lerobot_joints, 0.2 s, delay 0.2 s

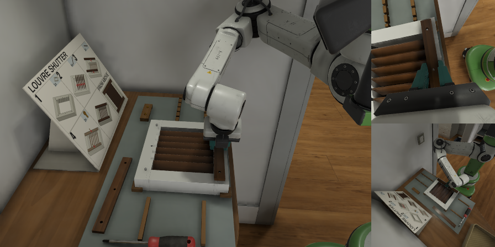R joints 70 95 -110 135 -110 100 161, 585 -150 71, -4 -48 -88, -100 8 0, 27. Torso joints 361. Base. Camera 706 558 617, -3 -83 -56, -100 2 2
{"j1.pos": 69.7, "j2.pos": 95.3, "j3.pos": -109.7, "j4.pos": 134.8, "j5.pos": -109.6, "j6.pos": 99.7, "j7.pos": 161.1, "grip.pos": 29, "t1.pos": 361.0, "forward.pos": 0.0, "left.pos": 0.0, "turn_left.pos": 0.0}

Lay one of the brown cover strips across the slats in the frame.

{"j1.pos": 69.5, "j2.pos": 95.2, "j3.pos": -109.8, "j4.pos": 134.8, "j5.pos": -109.7, "j6.pos": 99.7, "j7.pos": 161.3, "grip.pos": 45, "t1.pos": 361.0, "forward.pos": 0.1, "left.pos": 0.0, "turn_left.pos": 0.0}
